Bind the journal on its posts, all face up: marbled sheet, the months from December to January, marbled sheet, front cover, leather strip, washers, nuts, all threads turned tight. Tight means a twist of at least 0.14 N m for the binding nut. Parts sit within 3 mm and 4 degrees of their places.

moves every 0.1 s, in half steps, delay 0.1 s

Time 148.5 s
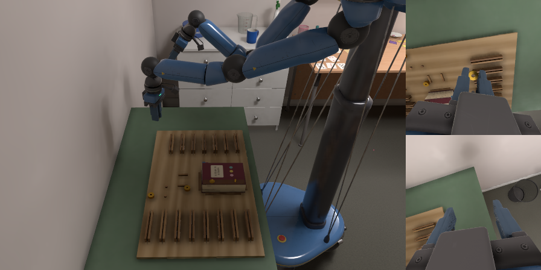C538 R461667610446584506512500599070e559662598 L453694524501600500531500595018e530628504

R501498498 L569528444500486497500
L584530434500486500500
L597534426500484500500
L600534424500482500500
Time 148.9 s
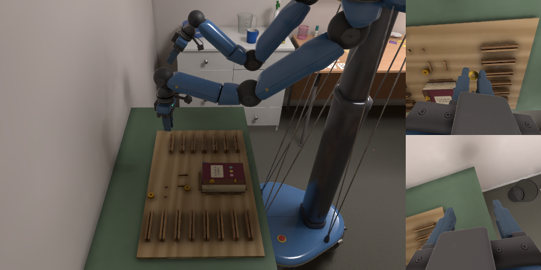C538 R461667610446584506512500599070e559662598 L468700512501600500522500598018e545650496

L598532425499482502500
L599530426499484502500
L599530426500484503500
L599530426500482503500
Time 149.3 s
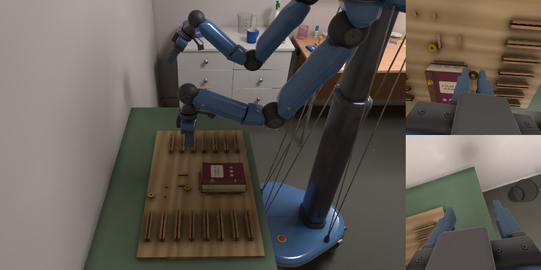C538 R462667610446584506512500599070e559662598 L490707495499600500509500600018e567666488

L602528425500482500500
L604524426498482499500
L601522430500484497500
L596520433500484497500
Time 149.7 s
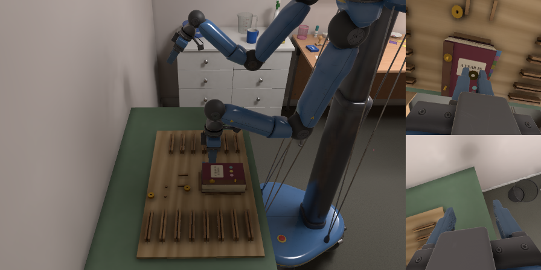C538 R461667610446584506512500599070e559662598 L512713479498600501495499600018e591674483

L583516441498486496500
L559510458498490496500
L535506475498494499500
hold
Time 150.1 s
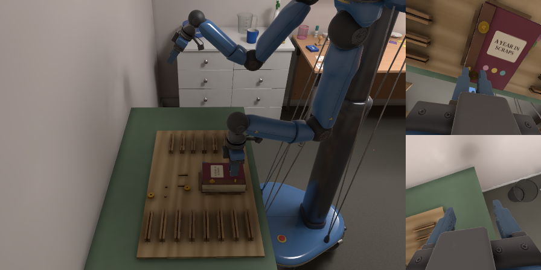C538 R462667610446584506512500599070e559662598 L530716467500600500485500599018e606676484

hold
hold
L500500500
L500502500
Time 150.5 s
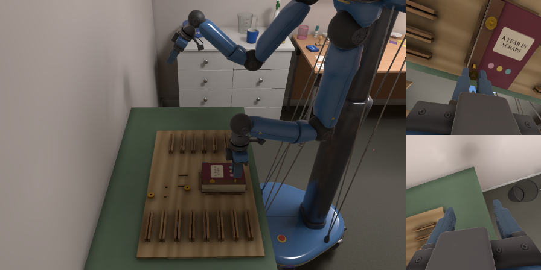C538 R461667610446584506512500599070e559662598 L532717466500600500484500599018e607676484

L499510502
L498520503
L500526503
L500524500
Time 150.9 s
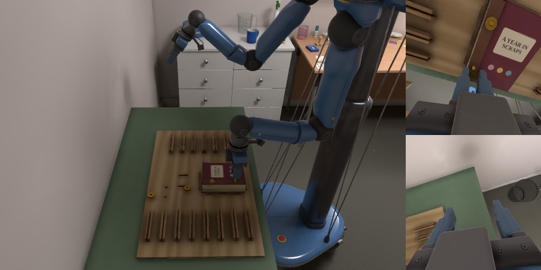C538 R462667610446584506512500599070e559662598 L531719466500600500484500599018e608676484

L500518500
L500512500
L500510500
L500512500
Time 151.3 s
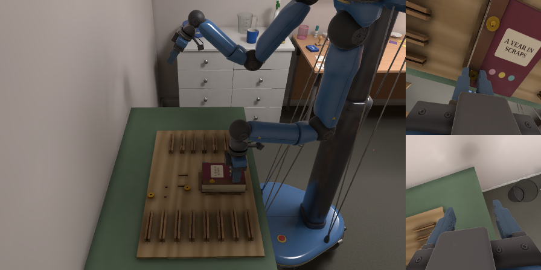C538 R462667610446584506512500599070e559662598 L531723466500600500484500599018e608676484

L500514500
L500512500
L500508500
L500506500
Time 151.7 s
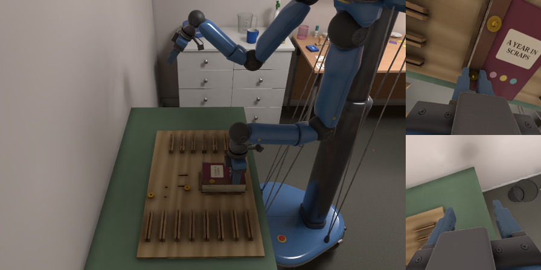C538 R462667610446584506512500599070e559662598 L531726466500600500484500599018e609676484

hold
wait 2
L502500501500500500511
hold
hold
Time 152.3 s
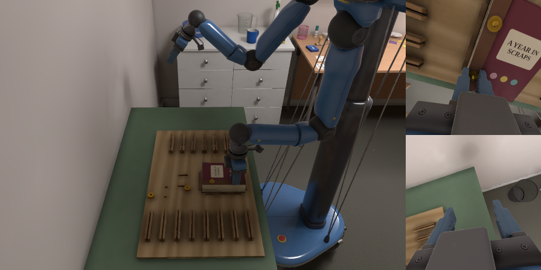C538 R462667610446584506512500599070e559662598 L531727466500600500484500599018e609676484

hold
hold
L501502498
hold
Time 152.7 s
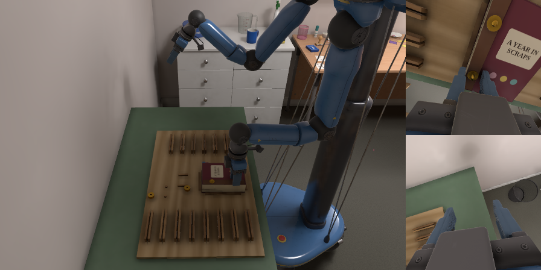C538 R462667610446584506512500599070e559662598 L531727466500600500484500599029e609676485

hold
L501482498
L494466498501494498500
L457466499500462500500
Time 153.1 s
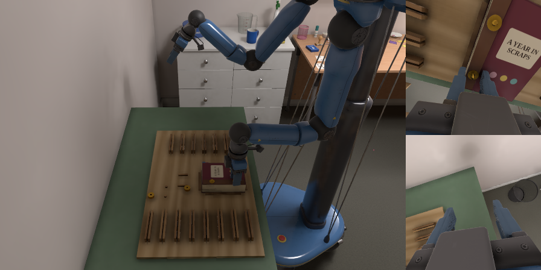C538 R462667610446584506512500599070e559662598 L532725466500600500484500599029e609676485

L418476501500430500510
L394484501501410498500
L385492499500400500500
L385502499500398500500
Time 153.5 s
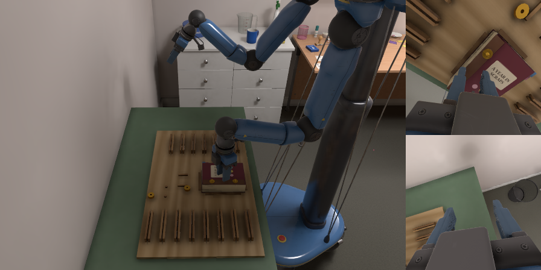C538 R462666610446584506512500599070e559662598 L516720466501600500442500581029e593674481

L390512500500398500500
L404528500499402502500
L424542500499410502500
L450542501500432503500
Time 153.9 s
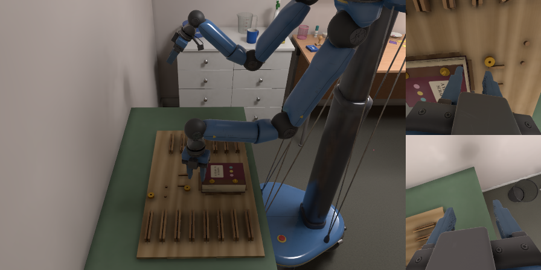C538 R461667610446584506512500599070e559662598 L492723466501600500402501518039e571668478

L473534500500458503500
L493520500499480502500
L500504500499494502500
hold
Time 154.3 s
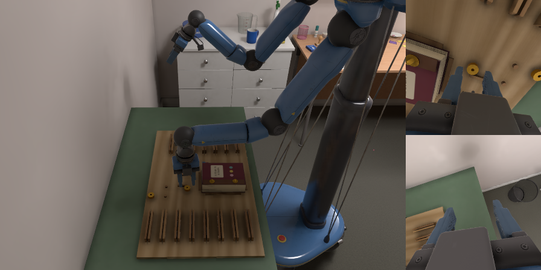C538 R461667610446584506512500599070e559662598 L485730466501600500402501482039e563664478

hold
hold
hold
L500514503
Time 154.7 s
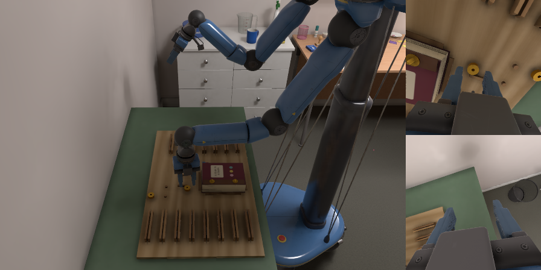C538 R462667610446584506512500599070e559662598 L485730466500600500402500481039e564664478

L500528503
L500532503
L502530501
L500524500
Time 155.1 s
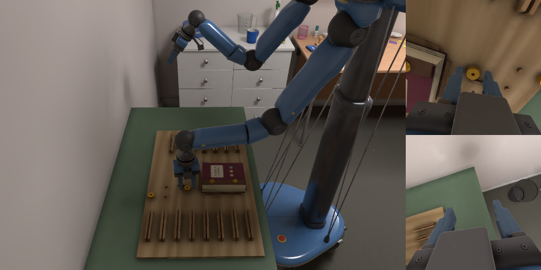C538 R462667610446584506512500599070e559662598 L485736467500600500402500482039e563664478

L500516500
hold
L500502500
L500500500500500500461
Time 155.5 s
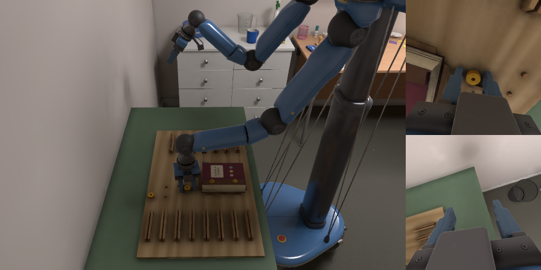C538 R461667610446584506512500599070e559662598 L485739467500600500402500482039e562663478

L500500500
hold
hold
hold
hold
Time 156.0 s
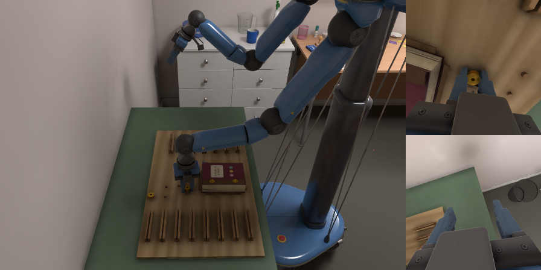C538 R461667610446584506512500599070e559662598 L485739467500600500402500482023e562663478

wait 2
L500486500
L500472500
L503462500
L503458500
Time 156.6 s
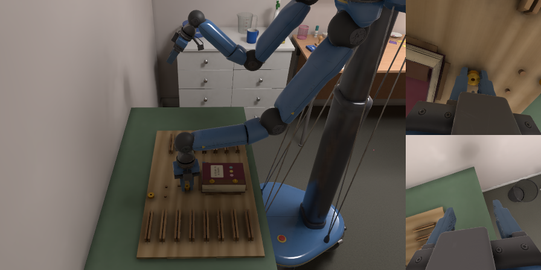C538 R461667610446584506512500599070e559662598 L485736467500600500402500482022e563664478

L502472501
L500490500
hold
hold
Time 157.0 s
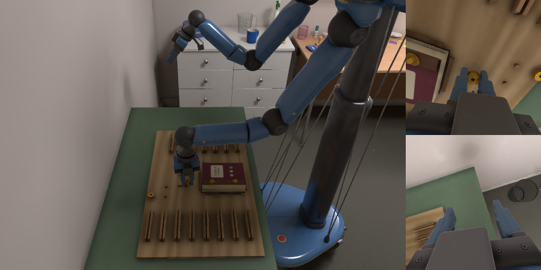C538 R462667610446584506512500599070e559662598 L485730467500600500402500482022e564664478

L512484501500486500500
L528468498500466500500
L561456497499440502500
L593452497500416500500
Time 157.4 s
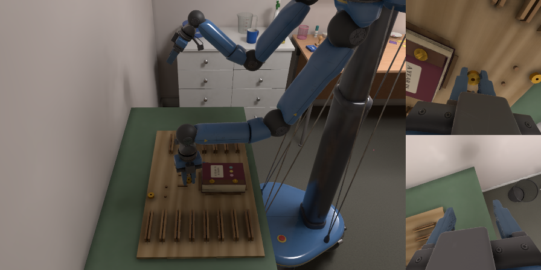C538 R461667610446584506512500599070e559662598 L488727466500600500405500470022e567666478

L616458496502402501500
L626468496502396501500
L627478497501398498500
L618484500501408498500
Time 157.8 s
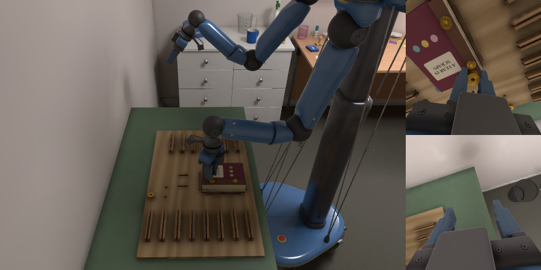C538 R462667610446584506512500599070e559662598 L511718466498600500447499415022e589674481

L589490499500430497500
L557492499501454496500
L527496500501478496500
hold
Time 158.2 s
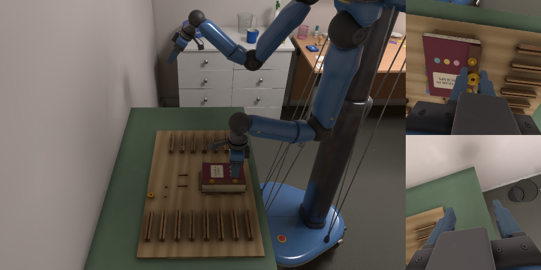C538 R462666610446584506512500599070e559662598 L531715465499600500499500400022e606676484

L500500500500500500500
hold
L500502500
L499516502
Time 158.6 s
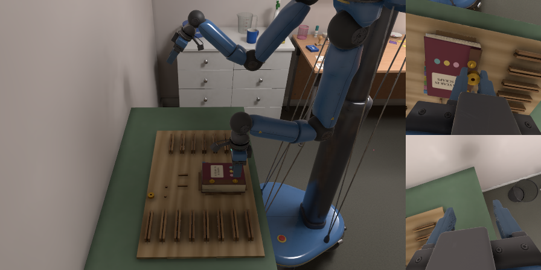C538 R461667610446584506512500599070e559662598 L532715465500600500502500400022e607676484

L497528505
L498530503
L499528502
L500520500
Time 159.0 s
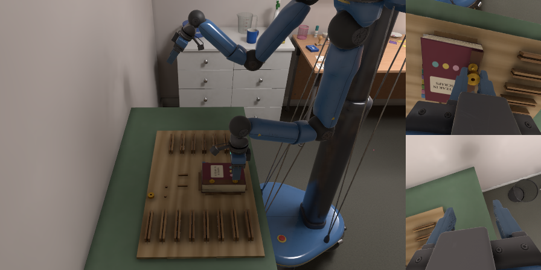C538 R462667610446584506512500599070e559662598 L531720466500600500501500400022e608676484

L500512500
L503510500
L502510501
L500508500
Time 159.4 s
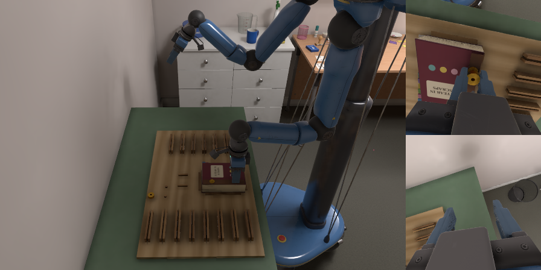C538 R462667610446584506512500599070e559662598 L531724466500600500501500400022e608676484

L500506500
hold
hold
L500502500500550500500
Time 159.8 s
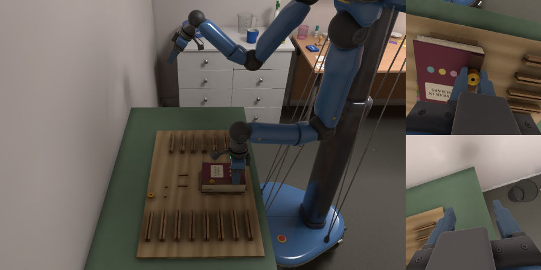C538 R462667610446584506512500599070e559662598 L531725466500600500501500400022e609676484

L500502500500600500500
L500502500500616500500
L500502500500616500500
L500502500500618500500
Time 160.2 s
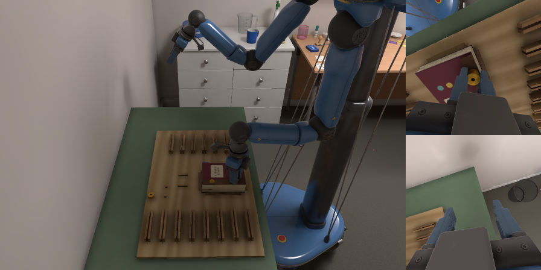C538 R462667610446584506512500599070e559662598 L531725466500600500437500422022e609676484

L500502500500620500500
L500502500500618500500
L500502500500618500500
L500502500500618500500
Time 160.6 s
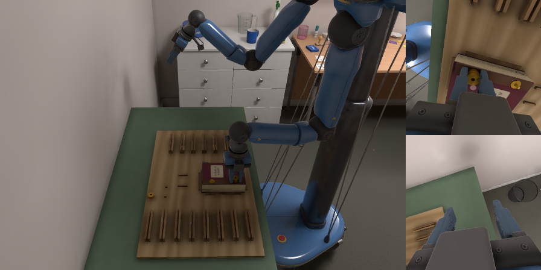C538 R462667610446584506512500599070e559662598 L531725466500600500400500500022e608676484

L500502500500618500500
L500502500500618500500
L500502500500618500500
L500502500500618500500
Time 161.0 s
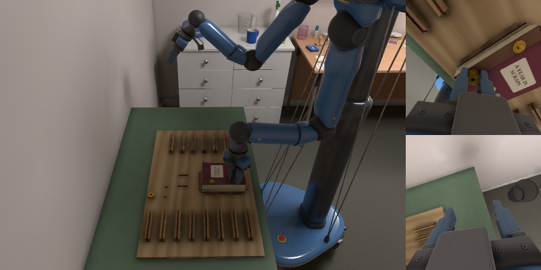C538 R462667610446584506512500599070e559662598 L531725466500600500437500578022e609676484

L500502500500620500500
L500502500500620500500
L500502500500618500500
L500502500500618500500
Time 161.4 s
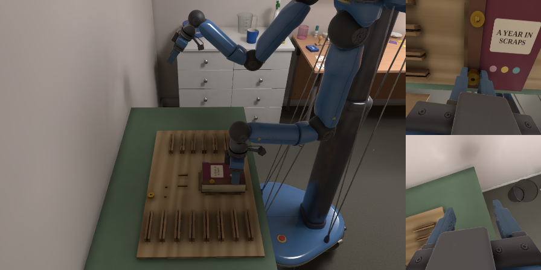C538 R462667610446584506512500599070e559662598 L531725466500600500522500598022e609676484

L500502500500618500500
L500502500500618500500
L500502500500618500500
L500502500500618500500
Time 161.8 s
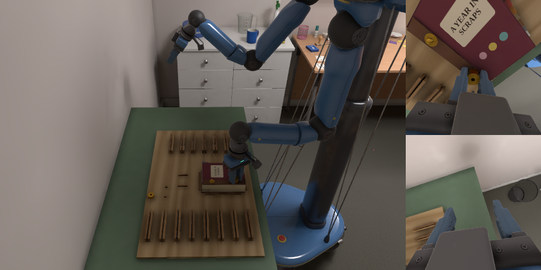C538 R462667610446584506512500599070e559662598 L531725466500600500590500544022e609676484

L500502500500618500500
L500502500500618500500
L500502500500620500500
L500502500500620500500
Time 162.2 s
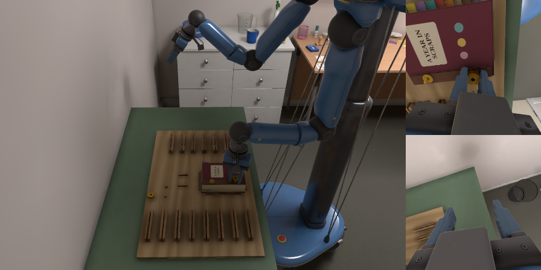C538 R462667610446584506512500599070e559662598 L531725466500600500591500458022e609676484

L500502500500610500510
L500502500500574500500
L500502500500536500500
hold
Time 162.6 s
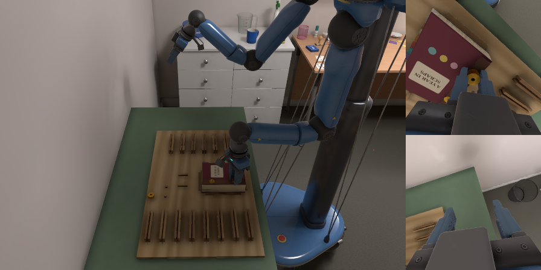C538 R462667610446584506512500599070e559662598 L531725466500600500545500411022e609676484

hold
L500500500
hold
hold
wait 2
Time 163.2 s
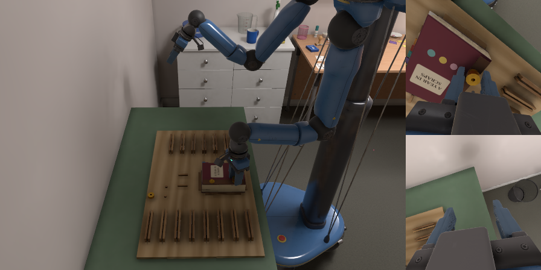C538 R462667610446584506512500599070e559662598 L531725466500600500543500410032e609676484

L500500500500452500500
L500500500500402500500
L500500500500384500500
L500498500500382500500
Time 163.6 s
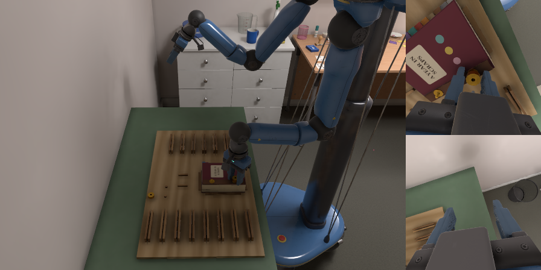C538 R461667610446584506512500599070e559662598 L531725466500600500580500439032e609676484

L500498500500382500500
L500500500500384500500
L500500500500384500500
L502500501500382500500
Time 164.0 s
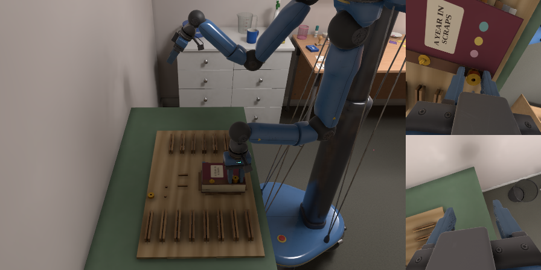C538 R462667610446584506512500599070e559662598 L531725466500600500597500524032e609676484

L502500501500382500500
L500500500500384500500
L501500498501384498500
L501498498500382500500
